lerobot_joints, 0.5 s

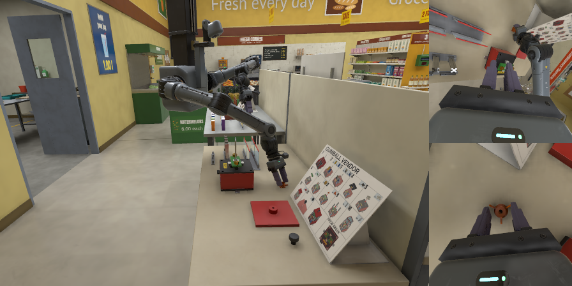R joints 82 10 -123 56 -49 -15 -17, 669 -166 29, 42 -17 -89, -36 -93 0, 44. L joints 116 43 -102 137 -56 -7 46, 407 52 342, 37 -43 -82, 53 -63 57, 20. Torso joints 423. Base. Camera 885 -1326 631, -44 84 -32, 89 46 -3
{"right_j1.pos": 81.7, "right_j2.pos": 9.9, "right_j3.pos": -123.0, "right_j4.pos": 56.3, "right_j5.pos": -49.0, "right_j6.pos": -14.5, "right_j7.pos": -16.8, "right_grip.pos": 47, "left_j1.pos": 116.2, "left_j2.pos": 43.5, "left_j3.pos": -102.0, "left_j4.pos": 137.1, "left_j5.pos": -55.8, "left_j6.pos": -7.2, "left_j7.pos": 45.8, "left_grip.pos": 22, "t1.pos": 422.8, "forward.pos": 0.0, "left.pos": 0.0, "turn_left.pos": 0.0}

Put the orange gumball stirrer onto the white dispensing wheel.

{"right_j1.pos": 81.3, "right_j2.pos": 9.8, "right_j3.pos": -123.2, "right_j4.pos": 55.9, "right_j5.pos": -48.5, "right_j6.pos": -14.6, "right_j7.pos": -16.9, "right_grip.pos": 5, "left_j1.pos": 116.2, "left_j2.pos": 43.5, "left_j3.pos": -102.0, "left_j4.pos": 137.1, "left_j5.pos": -55.8, "left_j6.pos": -7.3, "left_j7.pos": 45.8, "left_grip.pos": 22, "t1.pos": 422.9, "forward.pos": 0.0, "left.pos": -0.2, "turn_left.pos": 0.0}
